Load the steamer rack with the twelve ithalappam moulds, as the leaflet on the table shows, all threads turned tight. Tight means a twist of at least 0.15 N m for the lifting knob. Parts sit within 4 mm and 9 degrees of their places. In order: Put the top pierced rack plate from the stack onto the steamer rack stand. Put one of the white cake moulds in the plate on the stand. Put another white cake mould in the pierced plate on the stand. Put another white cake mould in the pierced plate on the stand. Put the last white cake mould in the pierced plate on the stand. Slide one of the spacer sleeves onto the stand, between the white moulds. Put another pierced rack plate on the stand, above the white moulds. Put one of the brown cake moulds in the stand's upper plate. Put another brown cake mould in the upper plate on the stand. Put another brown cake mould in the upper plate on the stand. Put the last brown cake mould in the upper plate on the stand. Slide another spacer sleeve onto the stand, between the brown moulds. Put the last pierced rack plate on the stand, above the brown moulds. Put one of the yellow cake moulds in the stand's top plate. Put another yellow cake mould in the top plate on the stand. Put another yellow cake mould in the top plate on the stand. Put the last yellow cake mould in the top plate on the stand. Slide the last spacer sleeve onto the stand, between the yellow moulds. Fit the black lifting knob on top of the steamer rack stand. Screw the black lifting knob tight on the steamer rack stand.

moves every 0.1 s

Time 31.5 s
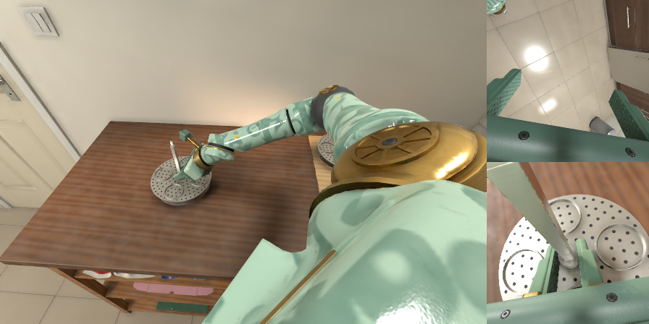C546 R445640371429568517524501597023e546567352 L405575233487586451444453432110e400497196 E447546

hold
R500499500500500500500
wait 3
R500499500500500500513
hold
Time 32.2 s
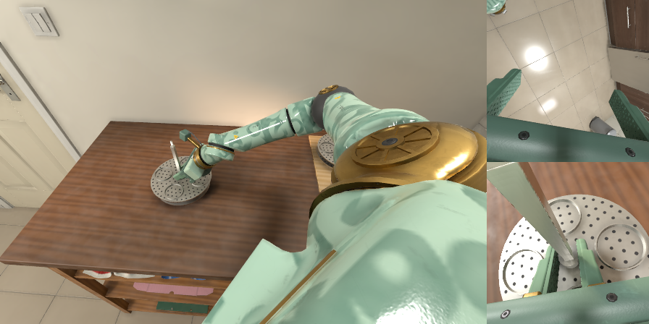C546 R445640371429568517524501597034e546567352 L405575233487586451444453432110e400497196 E447546

hold
hold
R503499499
R508496497
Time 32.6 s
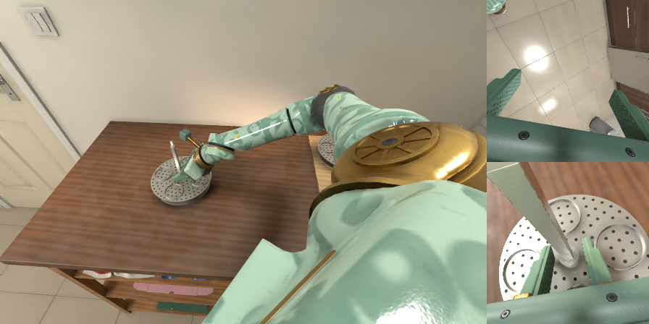C546 R445640371429568517524501597036e547567352 L405575233487586451444453432110e400497196 E447546

R516493498499500499500
R526492504499500496500
R534492511498500492500
R541493518497501487500
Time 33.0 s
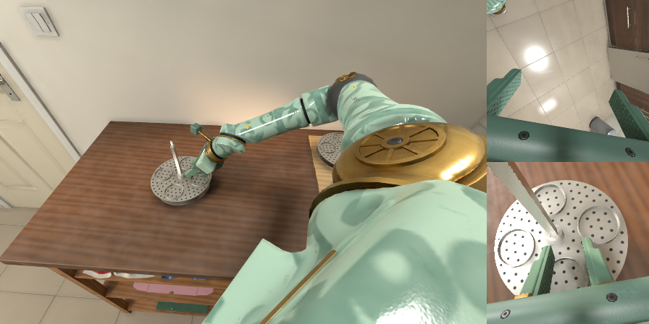C546 R455637373433572516524501597036e553561353 L405575233487586451444453432110e400497196 E447546

R545495524496501485500
R546496526495501484500
R546497527495501483530
R545497527495501483500
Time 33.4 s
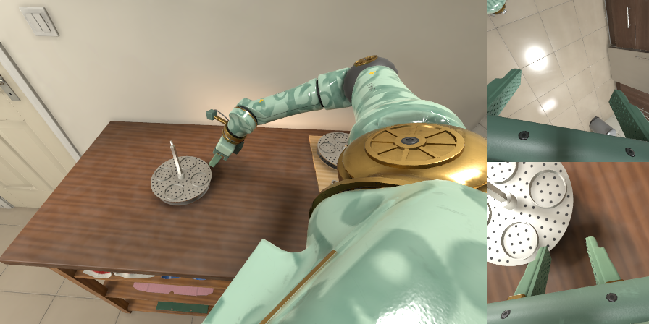C546 R476636385454588512526500597060e559553352 L405575233487586451444453432110e400497196 E447546

R545497528495501483500
R545497529495501483500
R545497529495501482500
R545497528495501482500
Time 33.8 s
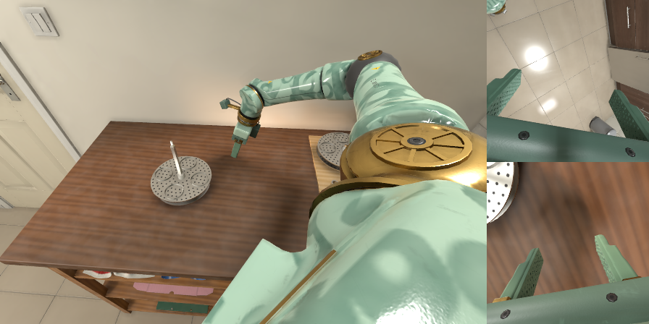C546 R492635396474596507527501596066e559551353 L405575233487586451444453432110e400497196 E447546

R543496527495501483500e486496505
R539497525496501485500
R532497522497501487500
R524498516498501490500
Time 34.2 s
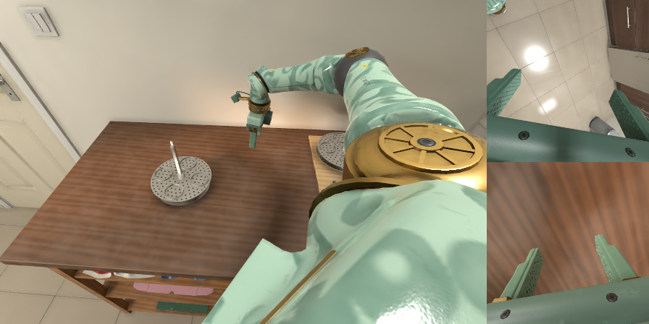C546 R510634407496600501529501596066e554550354 L405575233487586451444453432110e400497196 E447546

R516498510499501493500
R507499505
R502499502500500499500
R501499500
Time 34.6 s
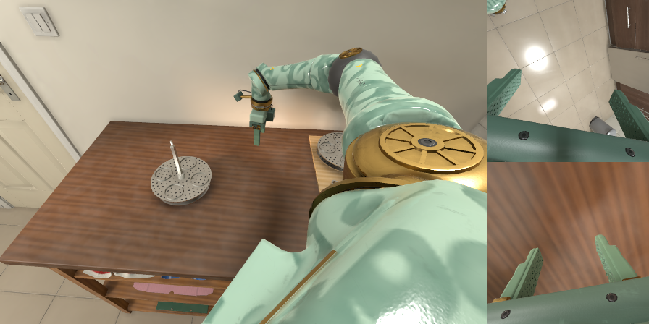C546 R512634409500600500529500596066e552550355 L405575233487586451444453432110e400497196 E447546

hold
B499499499
B493495494
B485489486
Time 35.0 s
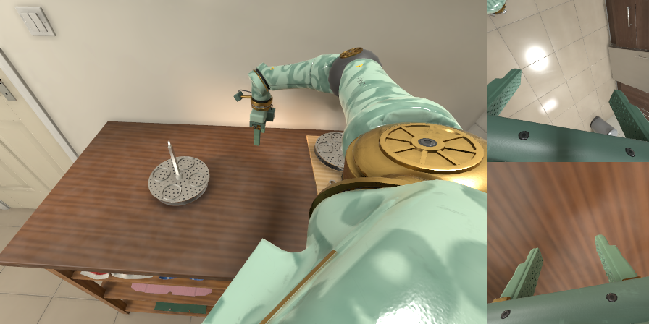C546 R513634409500600500529500596066e553550355 L405575233487586451444453432110e401497196 E447546

B478484479
B472480474
B469478471
B469478472
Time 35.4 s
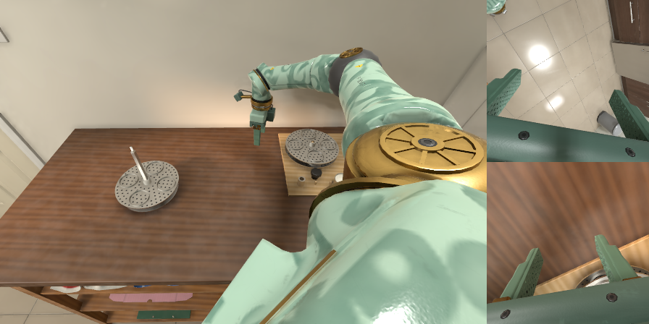C546 R512634409500600500529500596066e551550355 L405575233487586451444453432110e399497196 E447546

B472480475
B478484480
B487490487
B494495494
